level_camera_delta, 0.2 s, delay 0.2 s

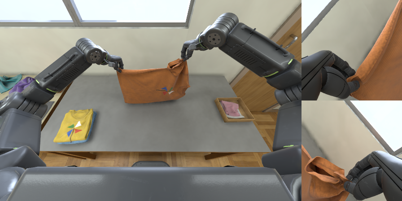R 172 295 467, -3 99 11, -31 -12 94, 0, tips 14 36 102, 17 49 105, 4 48 105, -11 43 103, -23 46 92. L -176 370 472, 3 100 8, -40 9 -91, 0, tips 14 -37 102, 18 -48 105, 3 -47 105, -11 -41 102, -23 -43 92. Base. Head 0 54. Camera 1491, 0 82 58, 100 0 0

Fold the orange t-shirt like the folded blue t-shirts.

R500477533502503500500t501510496i500491497m499496499r500500500l500500500 L500480531502498499500t500488495i499511496m500504498r500500500l500500500 B500500500
